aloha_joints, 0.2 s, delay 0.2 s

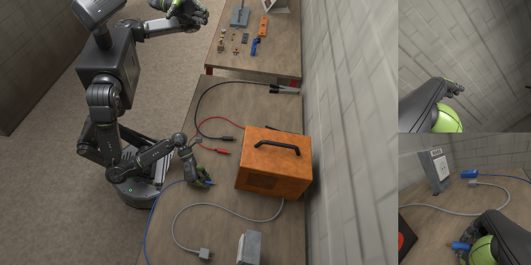R joints 0 33 -11 119 -22 -96 130, 443 -410 865, 69 -15 -71, -21 -98 1, 3, tips 16 34 123, 17 59 125, 7 43 65, -10 40 58, -22 40 52. L joints 91 13 -39 123 39 -75 141, 364 -99 1440, 8 -99 8, -99 -9 -6, 96, tips 15 12 123, 21 -106 124, 4 -106 125, -13 -107 122, -28 -104 102. Torso joints 426. Camera 420 -877 1848, -2 60 -80, 100 2 -1
[1.595, 0.218, -0.689, 2.146, 0.684, -1.312, 2.453, 1.00, 0.015, 0.012, 0.123, 0.021, -0.106, 0.124, 0.004, -0.106, 0.125, -0.013, -0.107, 0.122, -0.028, -0.104, 0.102, -0.002, 0.569, -0.198, 2.084, -0.386, -1.679, 2.272, 0.03, 0.016, 0.034, 0.123, 0.017, 0.059, 0.125, 0.007, 0.043, 0.065, -0.010, 0.040, 0.058, -0.022, 0.040, 0.052, 0.426]

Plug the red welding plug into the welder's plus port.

[1.595, 0.218, -0.689, 2.145, 0.683, -1.312, 2.453, 1.00, 0.015, 0.012, 0.123, 0.021, -0.106, 0.124, 0.004, -0.106, 0.125, -0.013, -0.107, 0.122, -0.028, -0.104, 0.102, -0.002, 0.567, -0.200, 2.083, -0.386, -1.680, 2.271, 0.19, 0.016, 0.023, 0.124, 0.016, 0.072, 0.126, 0.007, 0.044, 0.072, -0.010, 0.041, 0.062, -0.021, 0.040, 0.055, 0.426]
